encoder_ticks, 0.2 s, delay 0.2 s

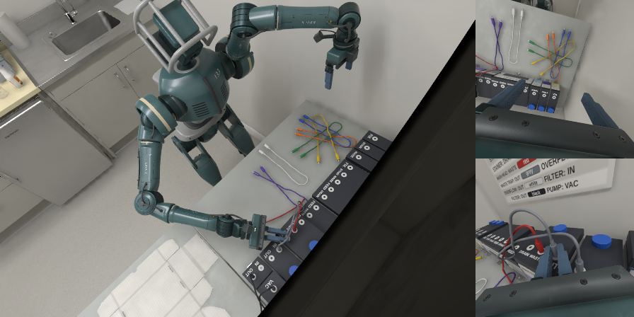R joints 49 47 -62 83 -77 7 -40, 651 -187 126, 79 57 -21, 59 -81 0, 11. L joints 146 -17 136 80 35 84 143, 475 324 373, 0 0 -100, 0 100 0, 110. Torso joints 338. Base. Camera 842 -365 1039, -50 27 -82, 69 70 -19
2607,2585,1342,2998,1177,2130,1590,11,3705,1853,3598,2957,2443,3008,3674,110,338,0,0,2048

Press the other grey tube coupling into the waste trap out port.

2596,2576,1344,2978,1183,2157,1574,0,3700,1854,3598,2947,2442,3013,3679,110,336,0,0,2048
